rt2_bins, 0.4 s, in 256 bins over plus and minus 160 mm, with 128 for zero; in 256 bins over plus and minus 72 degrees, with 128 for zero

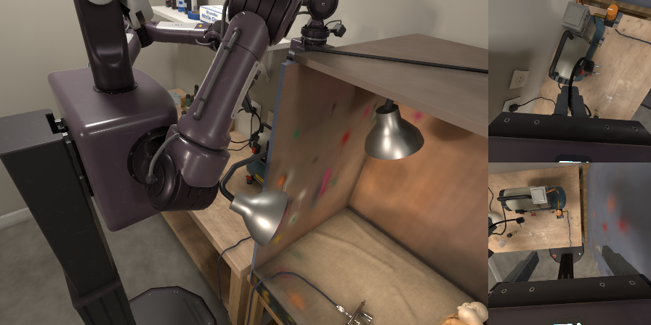R 515 -89 568, 0 0 -100, 0 -100 0, 110. L 549 178 386, 38 -15 -91, -89 -31 -32, 5. Camera -73 -554 850, 52 61 -60, 79 -61 7

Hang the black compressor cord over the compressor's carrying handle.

0 128 128 128 128 128 128 0 146 108 150 112 122 152 255
